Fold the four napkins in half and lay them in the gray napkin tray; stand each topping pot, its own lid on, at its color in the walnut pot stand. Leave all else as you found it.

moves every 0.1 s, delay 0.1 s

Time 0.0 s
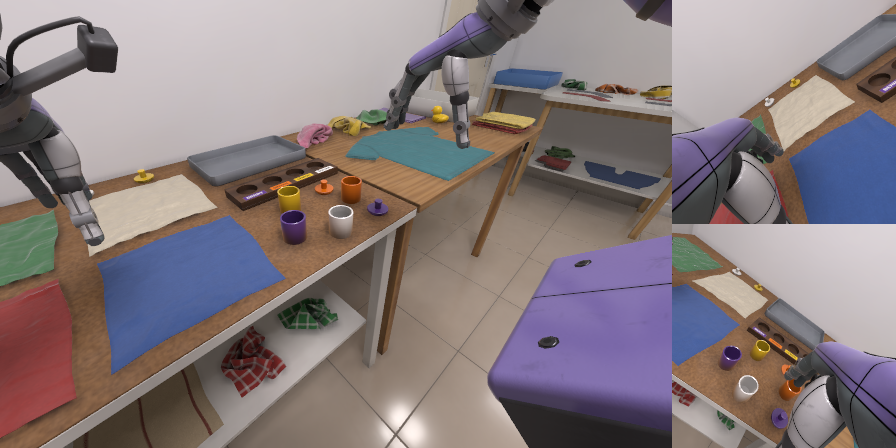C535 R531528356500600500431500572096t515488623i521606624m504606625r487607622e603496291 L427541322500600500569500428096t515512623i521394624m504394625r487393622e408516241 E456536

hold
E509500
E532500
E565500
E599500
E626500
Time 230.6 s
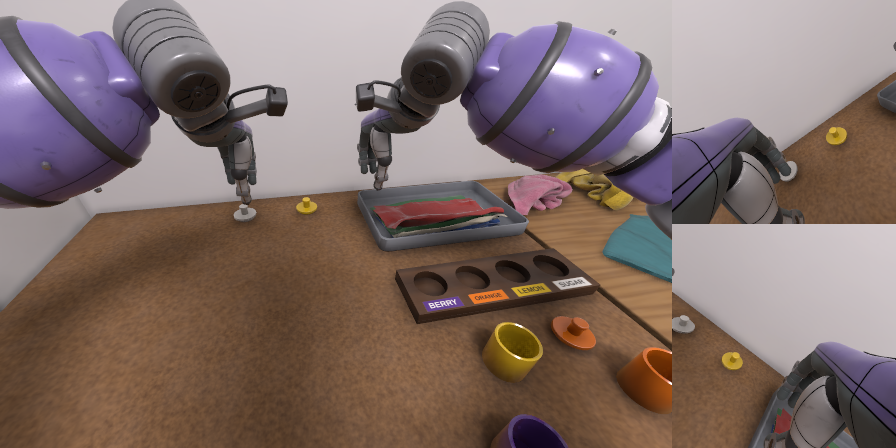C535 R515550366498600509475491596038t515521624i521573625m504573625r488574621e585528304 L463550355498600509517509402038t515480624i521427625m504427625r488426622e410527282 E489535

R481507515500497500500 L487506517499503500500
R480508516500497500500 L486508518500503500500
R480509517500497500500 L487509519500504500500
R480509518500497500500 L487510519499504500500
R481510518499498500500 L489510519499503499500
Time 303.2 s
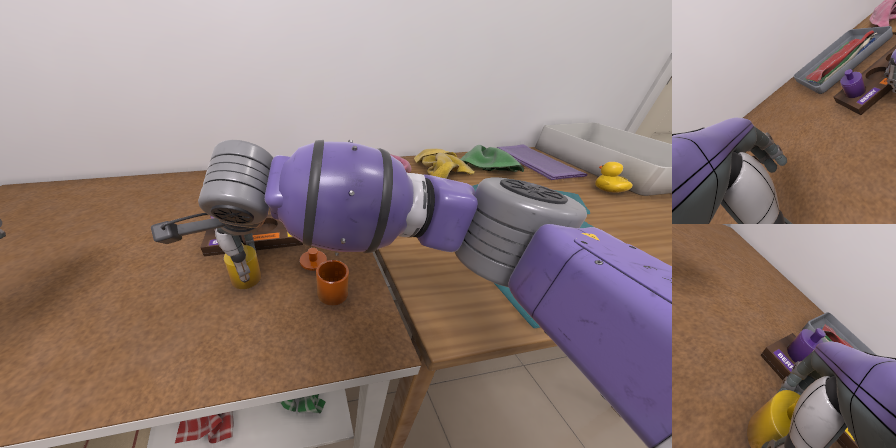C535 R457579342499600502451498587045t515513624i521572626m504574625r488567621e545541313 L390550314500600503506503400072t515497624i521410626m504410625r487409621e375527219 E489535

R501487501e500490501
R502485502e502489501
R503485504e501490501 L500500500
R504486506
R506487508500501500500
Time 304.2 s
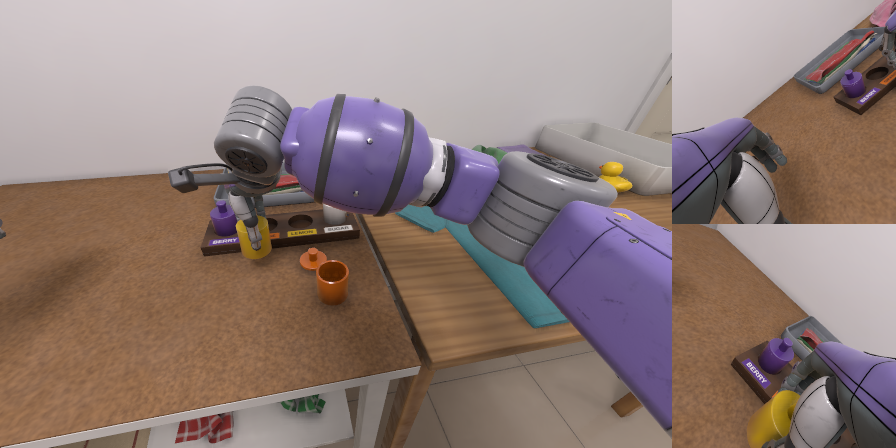C535 R463568350499600502453498588045t515513624i521572626m504574625r488567621e549535314 L390550314500600503506503400072t515497624i521410626m504410625r487409621e375527219 E489535

R515496523500502500500
R514498522500502500500
R513499521500502500500
R512500521500503500500
R512500522501503500500
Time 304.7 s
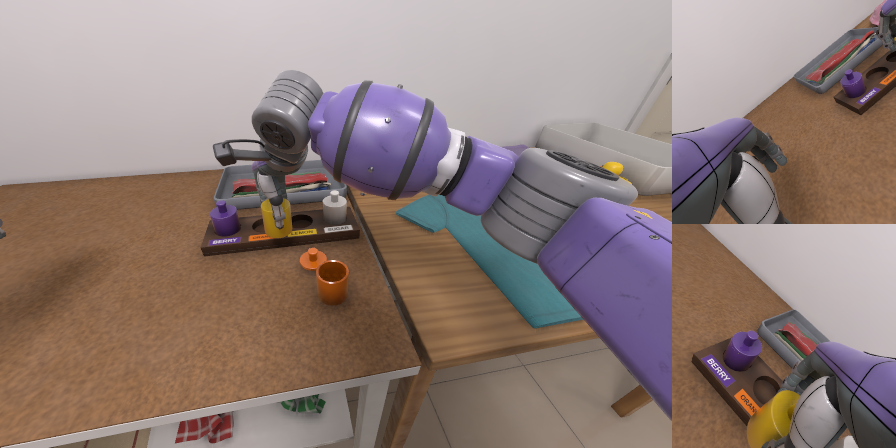C535 R471566362499600501456498590045t515513624i521572626m504574625r488567621e552534313 L390550314500600503506503400072t515497624i521410626m504410625r487409621e375527219 E489535

R511501521501503500500e499496501
R509501520500503500500
R508501518500502500500
R506502516500502500500
R505503513
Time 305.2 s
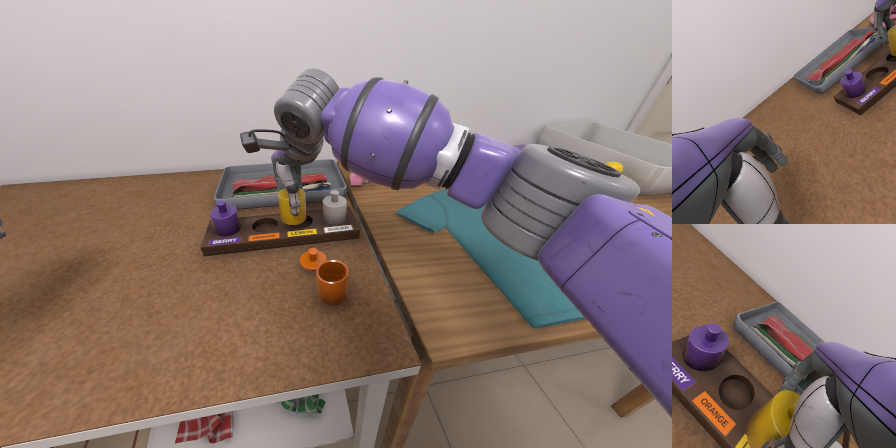C535 R477567373499600501461498592045t515513624i521572626m504574625r488567621e552533313 L390550314500600503506503400072t515497624i521410626m504410625r487409621e375527219 E489535

R503506511501502500500
R502508509
R501507507500501500500
R500505505
hold
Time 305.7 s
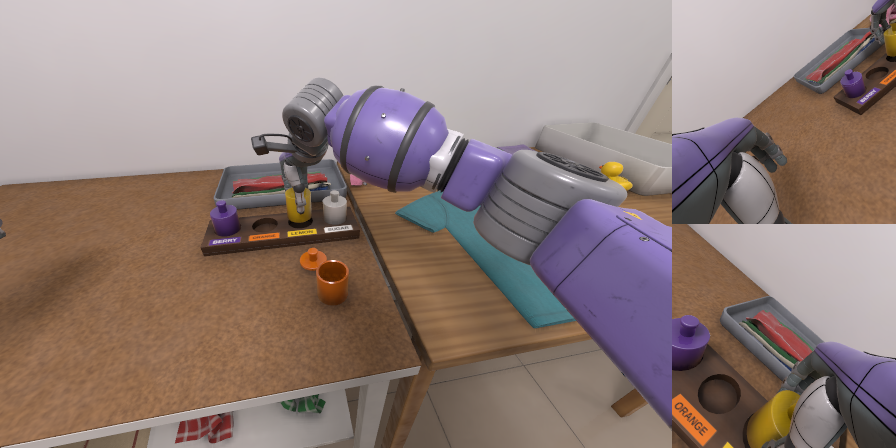C535 R478570379499600502463498593045t515513624i521572626m504574625r488567621e550535313 L390550314500600503506503400072t515497624i521410626m504410625r487409621e375527219 E489535

R500501500
Rt500516498i500490498
hold
hold
R500501500
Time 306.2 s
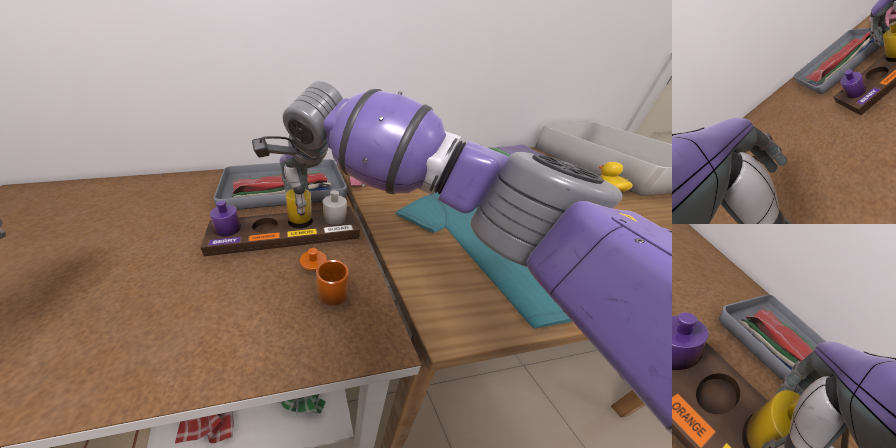C535 R478571380499600502463498593045t515513624i521572626m504574625r488567621e549535313 L390550314500600503506503400072t515497624i521410626m504410625r487409621e375527219 E489535

R500504501
R501505501
R500505500
R500505499
R500505499
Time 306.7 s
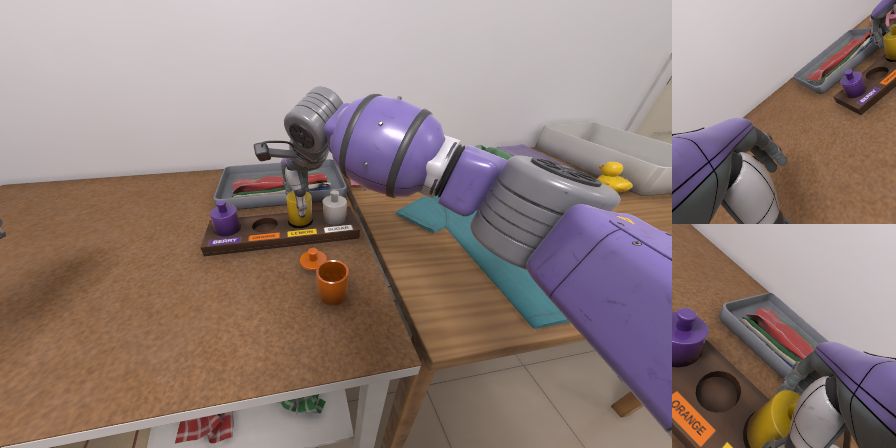C535 R479573380499600502463498593045t515513624i521572626m504574625r488567621e550536313 L390550314500600503506503400072t515497624i521410626m504410625r487409621e375527219 E489535

R501504500
R500505500
R500505500
R500505500
R500504500
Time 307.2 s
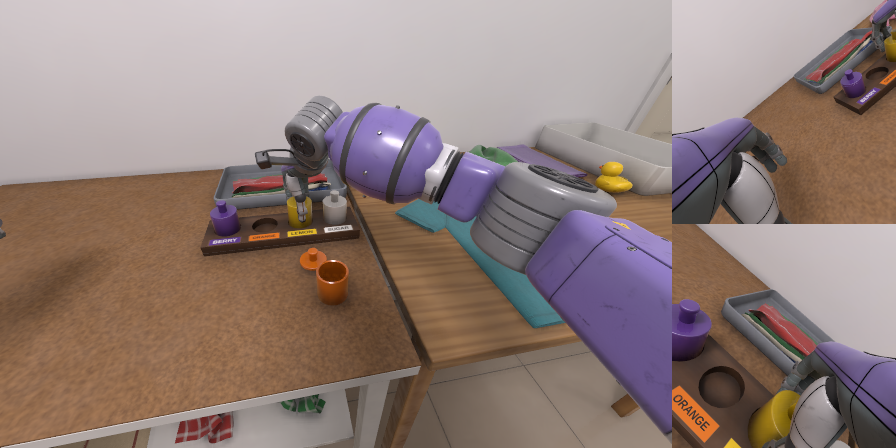C535 R479576380499600502463498593045t515513624i521572626m504574625r488567621e550538313 L390550314500600503506503400072t515497624i521410626m504410625r487409621e375527219 E489535

R500504500
hold
R500501500
hold
hold
hold
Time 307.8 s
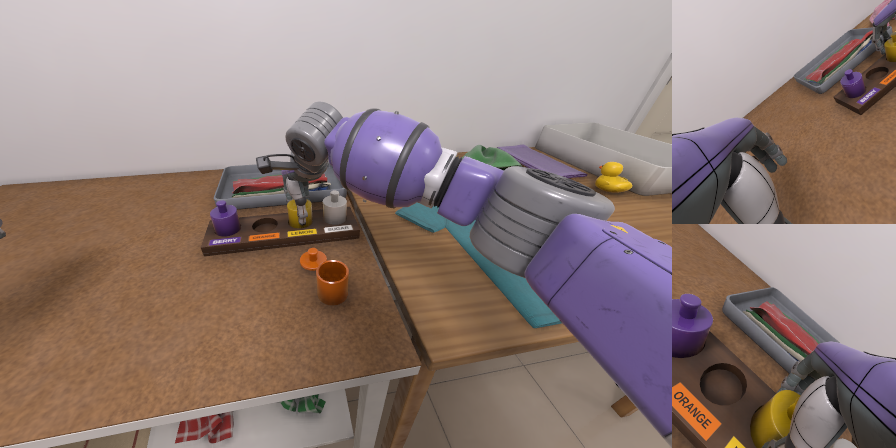C535 R479578380499600502463498593045t515513624i521572626m504574625r488567621e550539313 L390550314500600503506503400072t515497624i521410626m504410625r487409621e375527219 E489535

Rt501512499i499493499m500495499
Rt500504500i500497500m500498500
Rt500499500i500501500m500501500r500501500
Rt500499500i500501500r500502500
Rt500499500i500502500m500502500r500503500
Rt500498500i500502500m500503500r500503500
Rt500495500i500507500m500507500r500507500
Rt500491500i500514500m500511500r500514501
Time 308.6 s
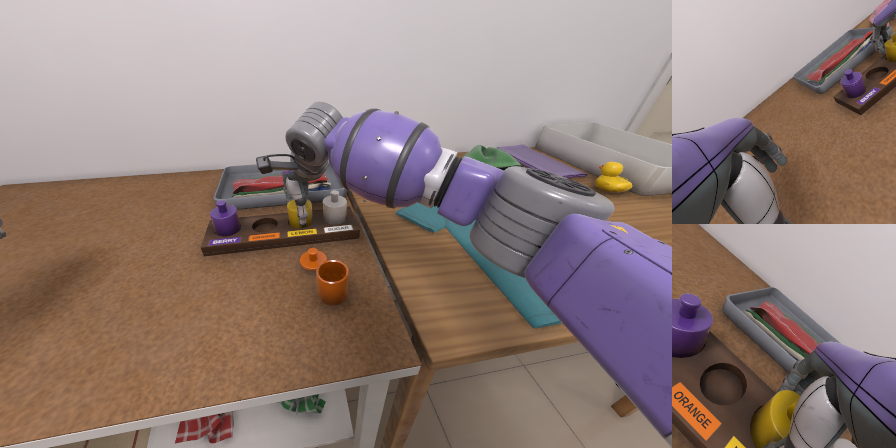C535 R479578380499600502463498593050t515510624i521575626m504577625r487569622e550539313 L390550314500600503506503400072t515497624i521410626m504410625r487409621e375527219 E489535

Ri500514500m500511500r500515501
Rt500497500i500508499r500514500
hold
Rt500501500
Rt500501500
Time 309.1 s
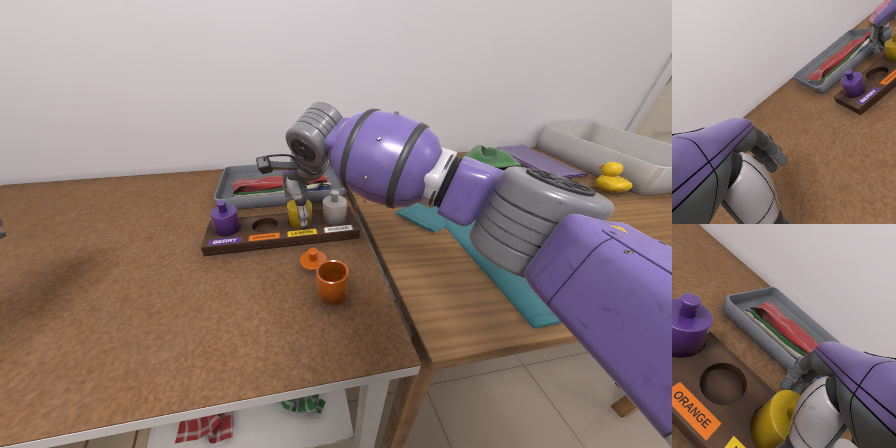C535 R479578380499600502463498593072t515503624i521589625m504589626r487589622e550539313 L390550314500600503506503400072t515497624i521410626m504410625r487409621e375527219 E489535

R500500499
hold
hold
R500500499
hold
hold
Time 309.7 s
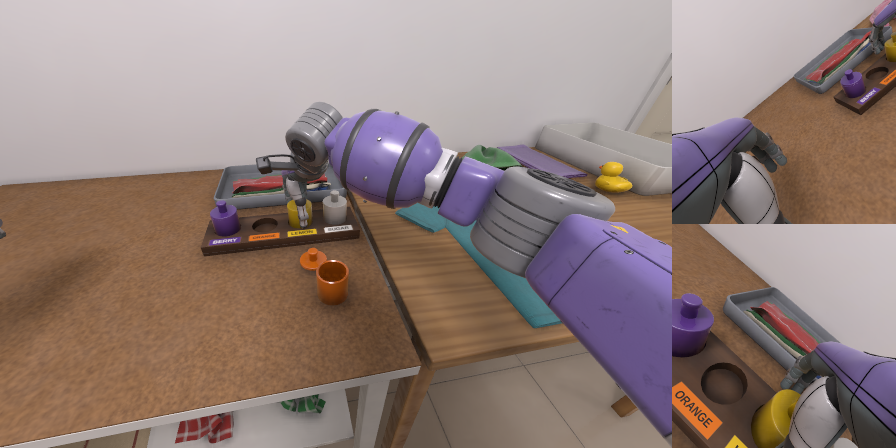C535 R479578379499600502463498593071t515503624i521589625m504590625r487590622e550539313 L390550314500600503506503400072t515497624i521410626m504410625r487409621e375527219 E489535

hold
R501499500
R501493500
R500486500
R499480500
R500477500e499485501
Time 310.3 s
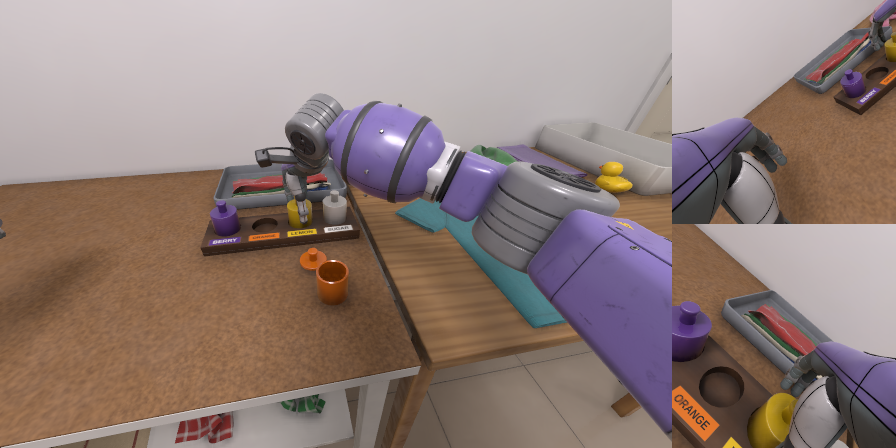C535 R479574379499600502463498593071t515503624i521589625m504590625r487590622e550537313 L390550314500600503506503400072t515497624i521410626m504410625r487409621e375527219 E489535

R500476498
R501477496
R502481494
R502485493
R501493494
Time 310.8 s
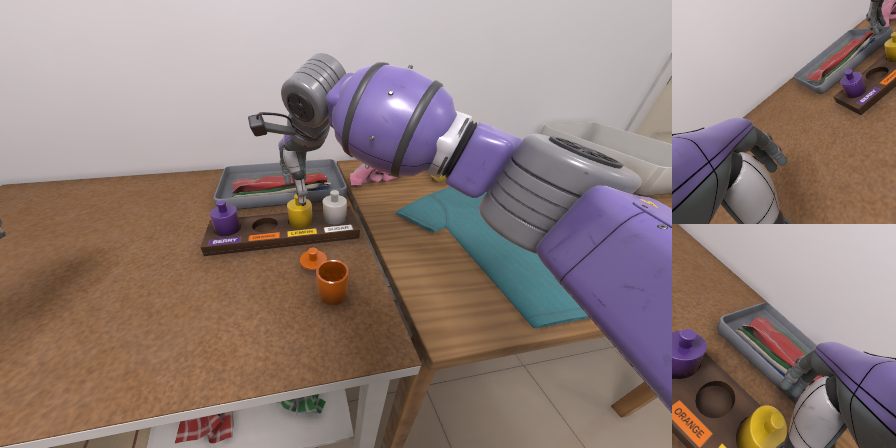C535 R479562377499600502463498593071t515503624i521589625m504590625r487590622e551531314 L390550314500600503506503400072t515497624i521410626m504410625r487409621e375527219 E489535

hold
R500500500
hold
R500500500t500502500i500496500m500497500r500498500
R502500497500498500500t500508500i500491500m500492500r500492500
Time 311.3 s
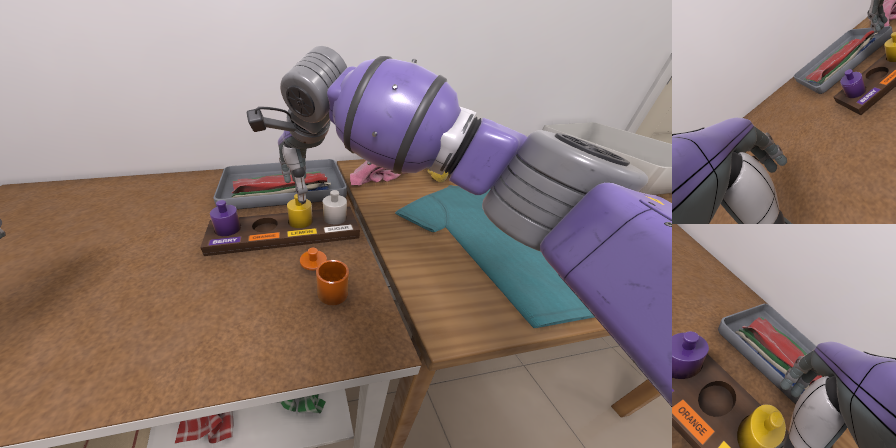C535 R479561376499600502463498593071t515504624i521589625m504590625r487590622e551530314 L390550314500600503506503400072t515497624i521410626m504410625r487409621e375527219 E489535

R503500493500495500500t500512500i500487500m500488500r500489500
R505499488500491500500t500511500i500488500m500488500r500489500
R507499485500487500500t500510500i500495500m500495500r500495500
R508500483500485500500t500503500i500497500m500495500r500495500
R508500482500484500500t500503500
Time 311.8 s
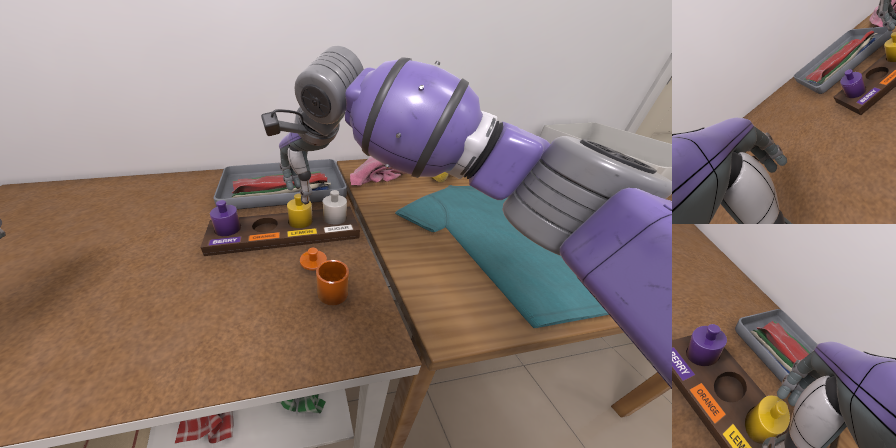C535 R482561371499600502450498586043t515518625i521575625m504576626r487577622e557531313 L390550314500600503506503400072t515497624i521410626m504410625r487409621e375527219 E489535

R508500482500484500500t500501500m500499500
R507500482500484500500t501507499i499495500m500498499e519502496
R506501482500483500500t500501500i500499500m500499500
R505501483500483500500
R505503484499483500500i500502500m500501500
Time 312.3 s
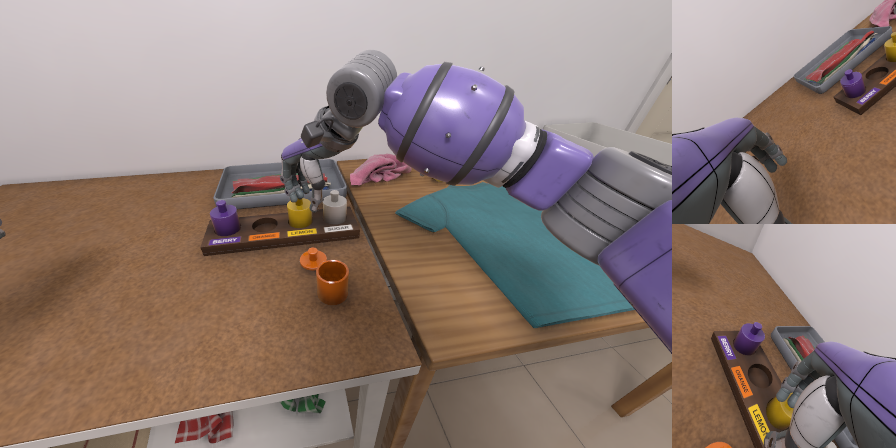C535 R485561361498600503426497567036t515522624i521572625m504573625r487574622e567534311 L390550314500600503506503400072t515497624i521410626m504410625r487409621e375527219 E489535

R505505484499482500500
R505509485499482500500
R504513487500483500500
R503517490500487500500
R502521493499491500500
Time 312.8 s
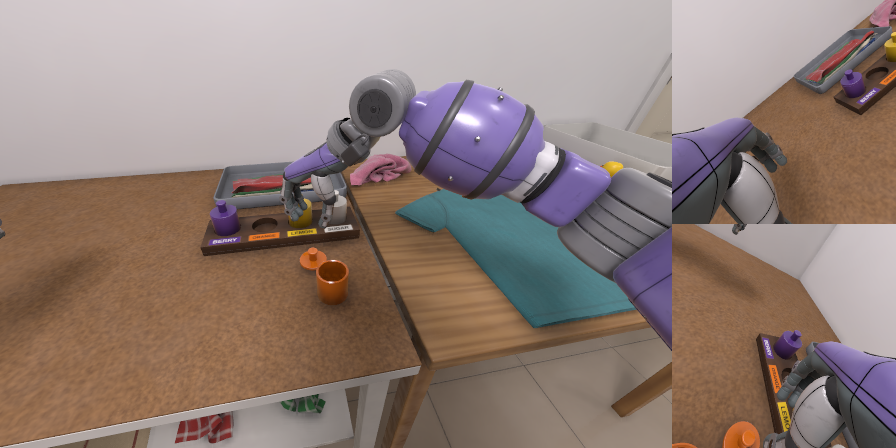C535 R488565353498600502409497541038t515520625i521573625m504574625r487574622e573538309 L390550314500600503506503400072t515497624i521410626m504410625r487409621e375527219 E489535

R501524496499495500500
R500523498e504508497
R500514499
R500504500
R500501500
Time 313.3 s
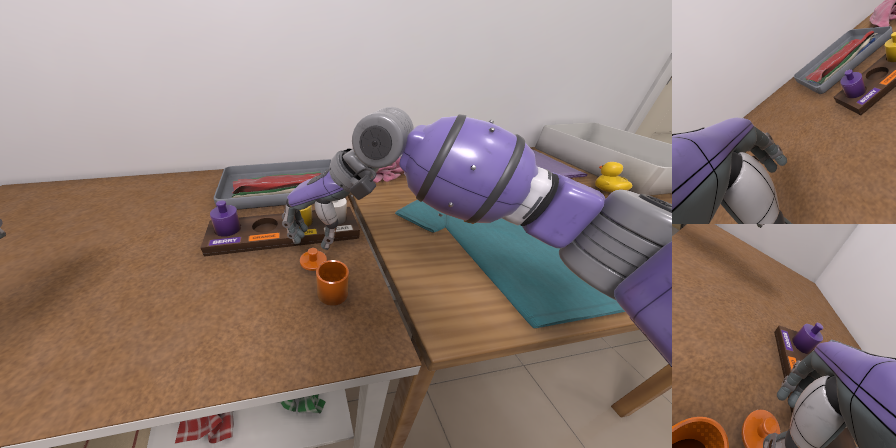C535 R488575352498600501406497535038t515520625i521573625m504574625r487574622e575543308 L390550314500600503506503400072t515497624i521410626m504410625r487409621e375527219 E489535

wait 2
R500501500
R500503500
R500505500
R500507500
R500508500
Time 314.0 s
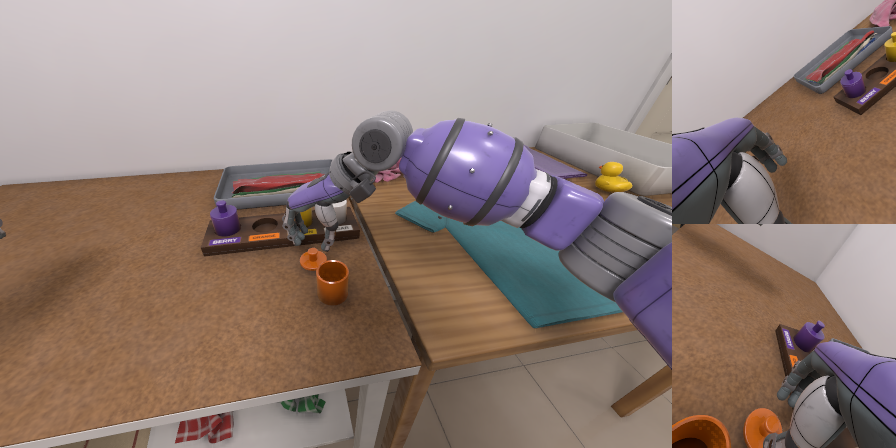C535 R488577352498600501406498535038t515520625i521573625m504574625r487574622e575544308 L390550314500600503506503400072t515497624i521410626m504410625r487409621e375527219 E489535

R499508500
R499507500
R500507500
R500508500
R500508500
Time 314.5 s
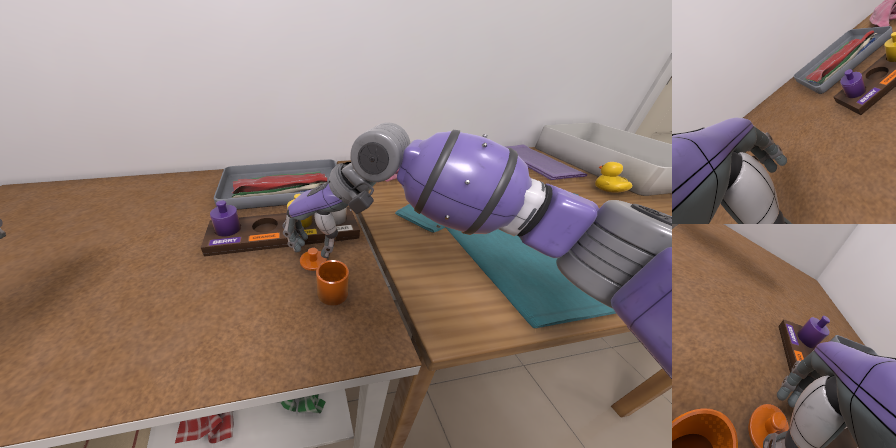C535 R488581352498600501406498535038t515520625i521573625m504574625r487574622e575546307 L390550314500600503506503400072t515497624i521410626m504410625r487409621e375527219 E489535

R499505500
R499503500
R500502500
hold
hold
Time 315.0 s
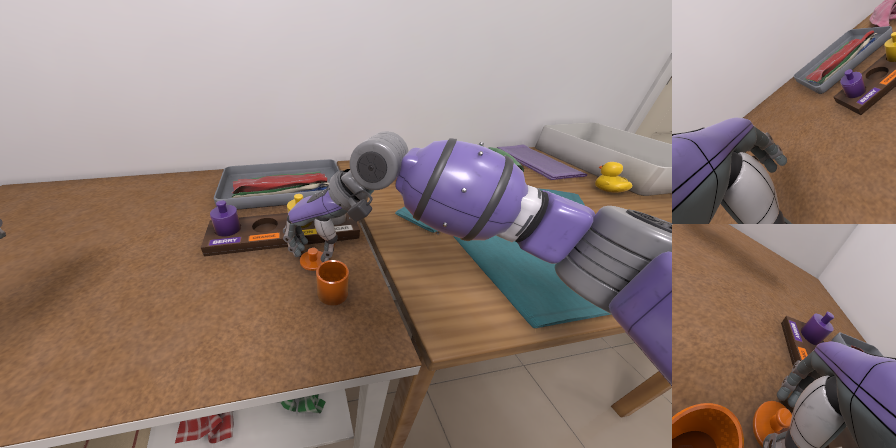C535 R488583352498600501406498535038t515520625i521573625m504574625r487574622e575547307 L390550314500600503506503400072t515497624i521410626m504410625r487409621e375527219 E489535

hold
Rt500506500i500496500m500495500r500494500
hold
Rt500506500i500495500m500495500r500494500
Rt500505500i500495500m500495500r500494500
Rt500505500i500495500m500495500r500494500
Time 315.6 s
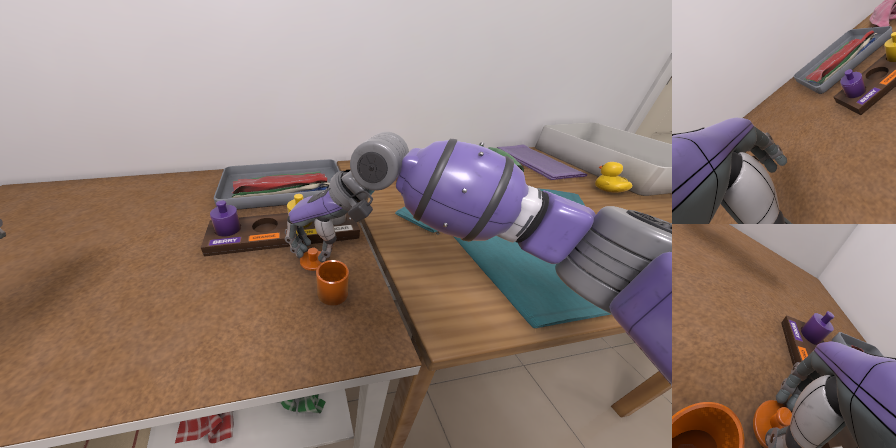C535 R488583352498600501406498535027t515526625i521568625m504568625r487568622e575547307 L390550314500600503506503400072t515497624i521410626m504410625r487409621e375527219 E489535

Rt500505500i500495500m500495500r500494500
Rt500505500i500495500m500495500r500494500
Rt500505500i500495500m500495500r500494500
Rt500505500i500495500m500495500r500494499
Rt500505500i500495500m500495500r500494499
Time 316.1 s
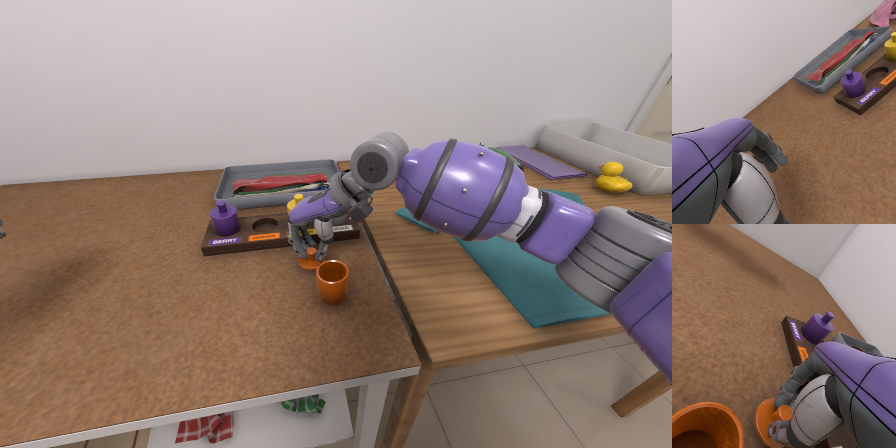C535 R488583352498600501406498535012t515533625i521560625m504560625r487558622e575547307 L390550314500600503506503400072t515497624i521410626m504410625r487409621e375527219 E489535

Rt500500499i500499500m500498500r500494500
Rt500506498i500498499r500499500
Rt501511497i500496498m500499499
Rt501514496i500494498m500498498
Rt501512496m500497498
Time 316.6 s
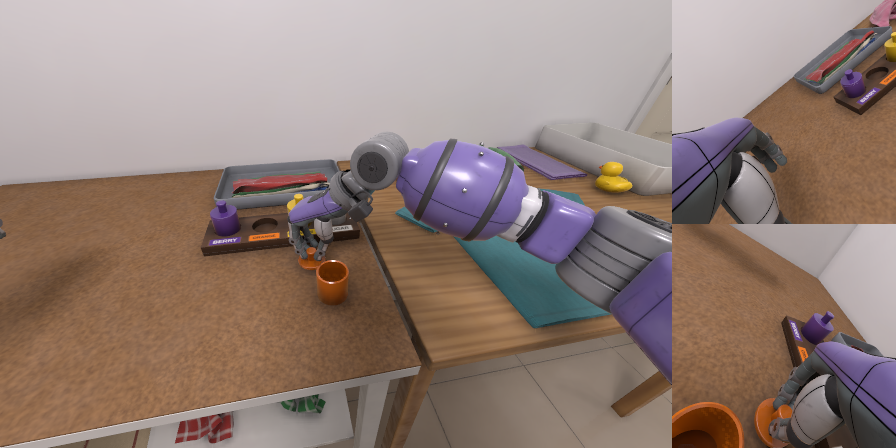C535 R488583352498600501406497535009t515535624i521559625m504559626r487554621e575547307 L390550314500600503506503400072t515497624i521410626m504410625r487409621e375527219 E489535

Ri499492497m500495498r500499500
Rt500507498i499494498m500496499
hold
hold
hold
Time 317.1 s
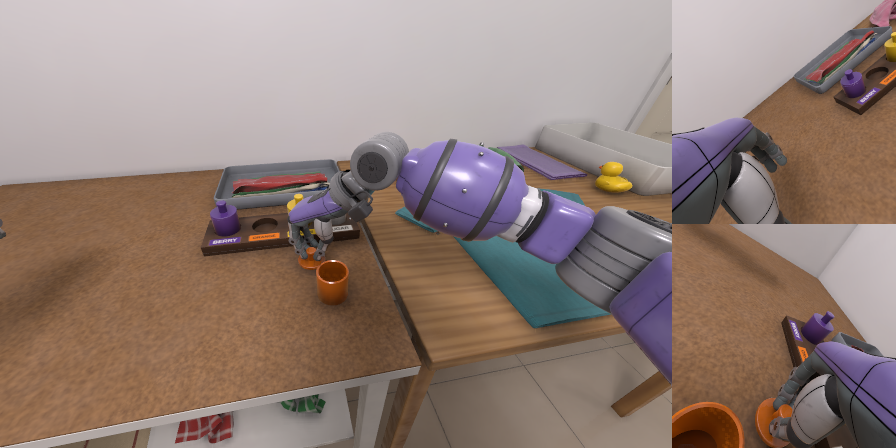C535 R488583352498600501406497535008t515535624i521559625m504559625r487553621e575547307 L390550314500600503506503400072t515497624i521410626m504410625r487409621e375527219 E489535

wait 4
R500497500
R500493500
R500488500
R499486500
R499483500
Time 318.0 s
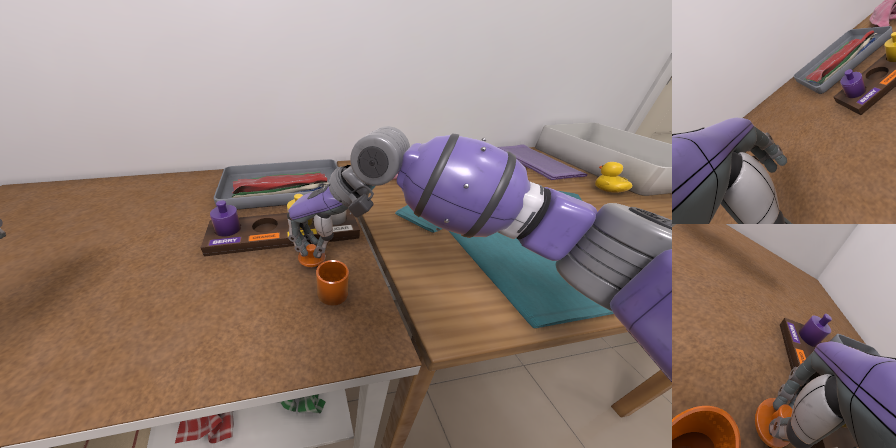C535 R488581352498600501406498535008t515535624i521559625m504559625r487553621e575546307 L390550314500600503506503400072t515497624i521410626m504410625r487409621e375527219 E489535

R500481499
R501479499
R502478497
R504479493500501500500
R506481489500502500500
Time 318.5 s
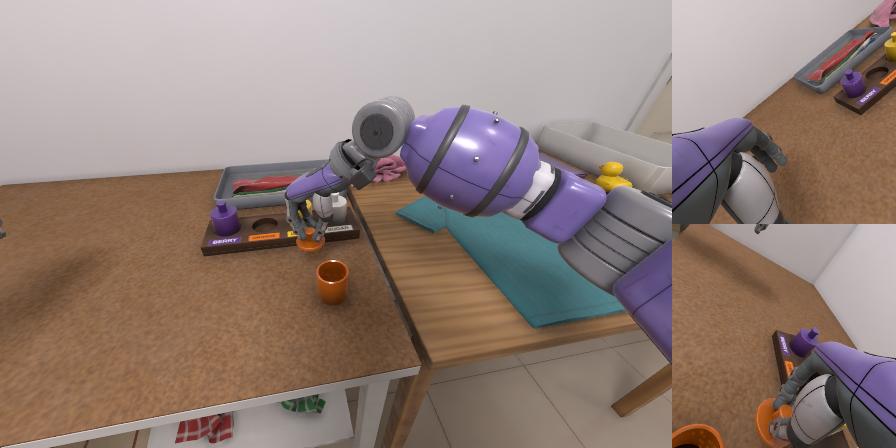C535 R488570351498600501406497535008t515535624i521559625m504559625r487553621e574542308 L390550314500600503506503400072t515497624i521410626m504410625r487409621e375527219 E489535

R507487487500502500500e513491496
R508493486500502500500t500510497i500494498m501496498
R508496485500503500500t500511497i500493498
R509498484500503500500
R510499484499503500500i499493498m500495498
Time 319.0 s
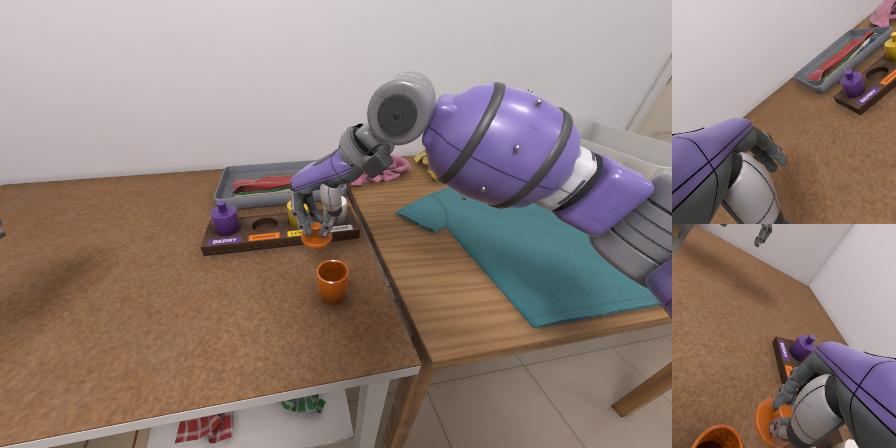C535 R492564344497600502408497539008t515536624i522559625m504559625r487553621e580538306 L390550314500600503506503400072t515497624i521410626m504410625r487409621e375527219 E489535

R510499484499503500500
R508500485
R507502486500502500500
R505504489
R505505491500501500500
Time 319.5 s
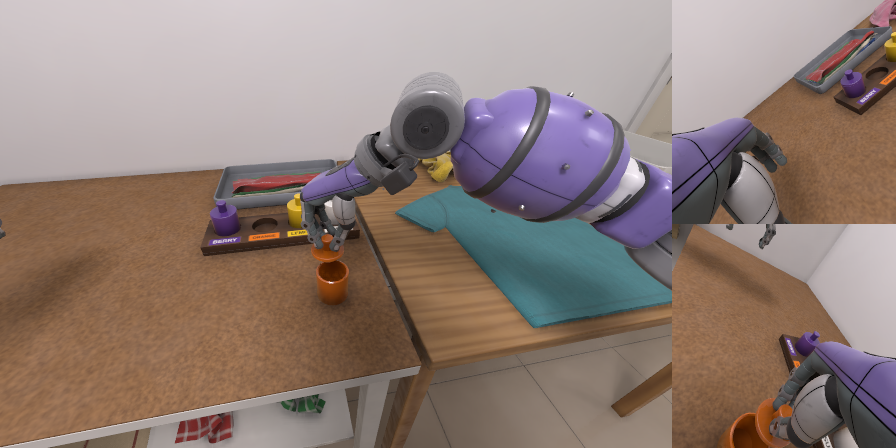C535 R496564336498600501410497543008t515536625i521559625m504559625r487553621e587538303 L390550314500600503506503400072t515497624i521410626m504410625r487409621e375527219 E489535

R503505493
R503504494
hold
hold
hold
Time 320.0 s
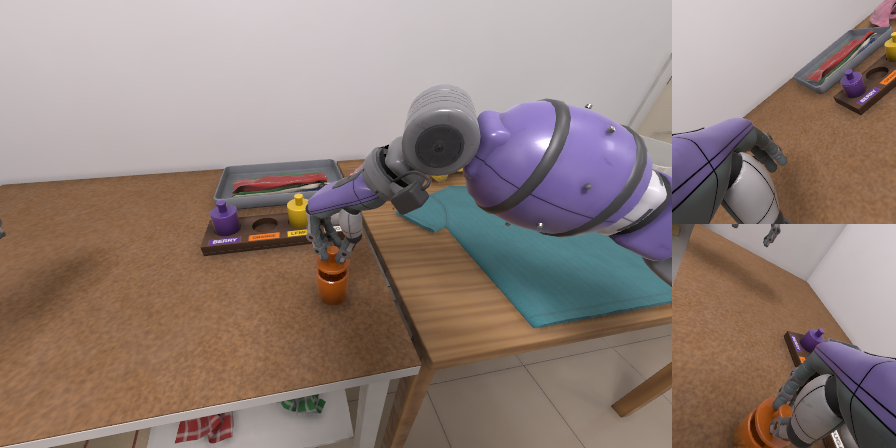C535 R498566332498600501410497544008t515536625i521559625m504559625r487553621e590539301 L390550314500600503506503400072t515497624i521410626m504410625r487409621e375527219 E489535

hold
R499503500
R499505500
R499506500
R499505500
R500505500
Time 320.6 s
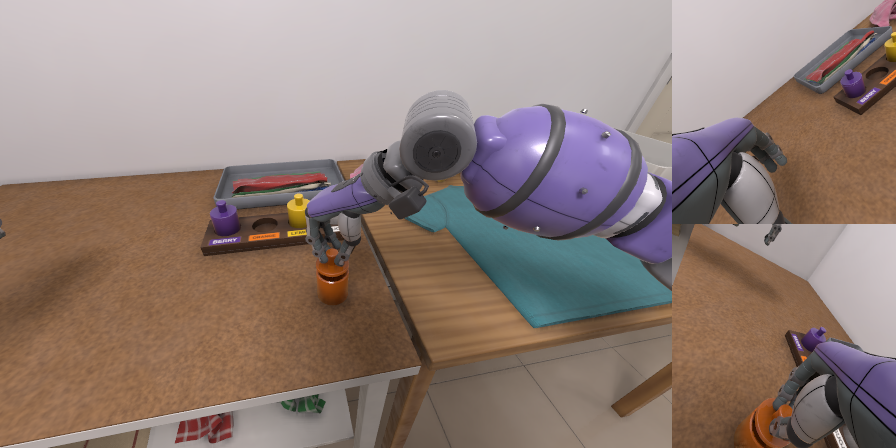C535 R498568332498600501410497544008t515536625i521559625m504559625r487553621e590540301 L390550314500600503506503400072t515497624i521410626m504410625r487409621e375527219 E489535

R500505500
R500505500
R500504500
R500505500
R500505500
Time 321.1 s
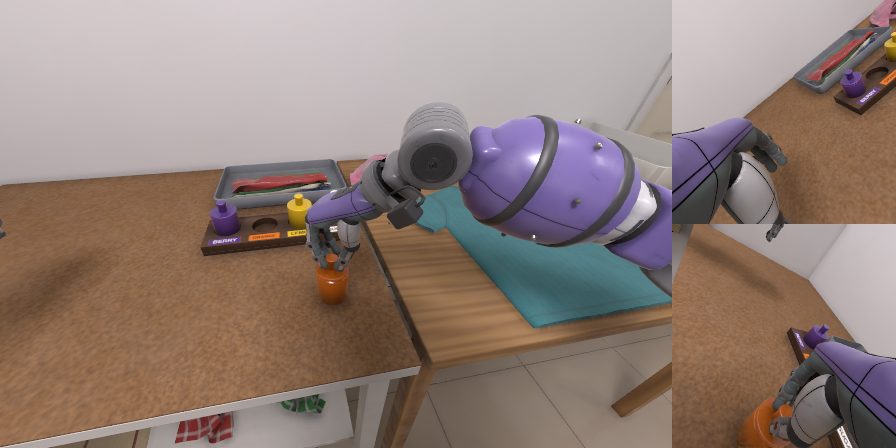C535 R498570332497600501410497544008t515536625i521559625m504559625r487553621e590542301 L390550314500600503506503400072t515497624i521410626m504410625r487409621e375527219 E489535

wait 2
R500501500t500506498i500497499m500498499
R500500500t501500500i500499500m500499500
Rt500499500i500501500m500501500r500501500
Rt500499500i500502500m500502500r500502500
Rt500498500i500502500m500503500r500503500
Rt500497500i500503500m500503500r500504500
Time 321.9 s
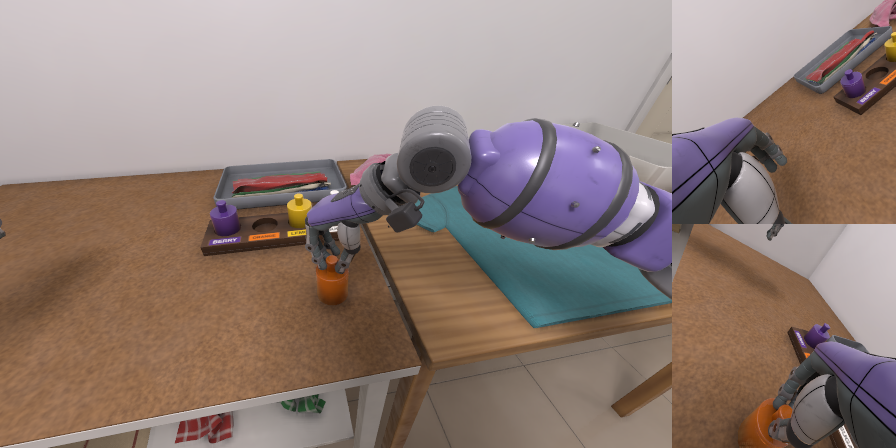C535 R498571332497600501410497544012t515534625i521560626m504560625r487554621e590542300 L390550314500600503506503400072t515497624i521410626m504410625r487409621e375527219 E489535

Rt500492500i500508500m500508500r500509500
Rt500487500i500513500m500512500r500513500
Rt500484500i500516500m500516500r500516500
Rt500483500i500517500m500517500r500518501
Rt500483500i500516500m500516500r500520500
